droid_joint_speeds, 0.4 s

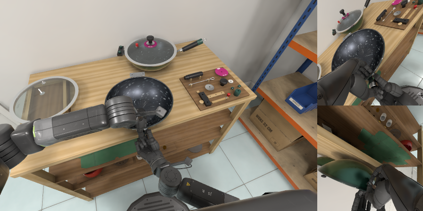R joints -3 20 -55 107 -64 -38 -93, 384 -12 72, 89 20 41, 35 29 -89, 2, tips 18 35 106, 19 59 107, 6 43 70, -10 41 63, -22 40 57. L joints 59 25 -82 114 40 -86 78, 367 -4 90, -23 -7 -97, -96 17 21, 42, tips 15 -17 124, 21 -76 125, 4 -72 125, -12 -71 122, -27 -71 109. Torso joints 387. Base. Head -10 52. Camera 64 -13 632, 60 -11 -79, -17 -98 0

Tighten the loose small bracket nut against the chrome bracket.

[0.00, 0.00, 0.00, 0.00, 0.00, 0.00, 0.00, 1.00, -0.025, 0.007, 0.000, 0.021, -0.010, 0.000, 0.000, 0.002, 0.007, 0.000, 0.000, 0.004, 0.002, 0.000, 0.005, 0.00, 0.00, 0.00, 0.00, 0.00, 0.00, 0.00, 0.71, 0.000, 0.000, 0.000, 0.000, 0.000, 0.000, 0.000, 0.000, 0.000, 0.000, 0.000, 0.000, 0.000, 0.000, 0.000, 0.000, 0.000, 0.000, 0.000, 0.00, 0.00]
